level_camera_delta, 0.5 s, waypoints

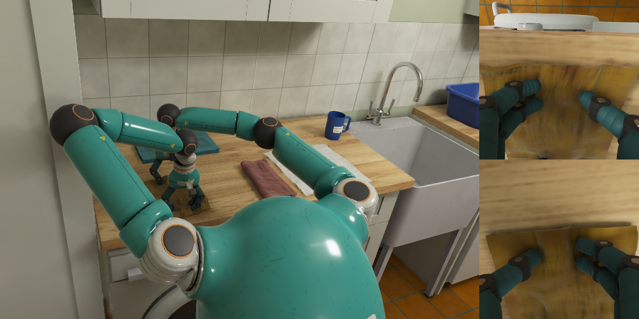R -160 718 1086, 1 100 5, 93 -2 37, 38, tips 0 -29 145, 12 26 147, -12 26 146. L -98 718 948, -1 99 13, -93 4 -38, 39, tips 0 31 145, 12 -27 146, -12 -25 147. Camera 738, 5 49 87, 99 -10 0

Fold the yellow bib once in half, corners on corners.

R509504503500500499484t500508500i500491500m500492500 L508504504500500499485t500492500i500508501m500509500
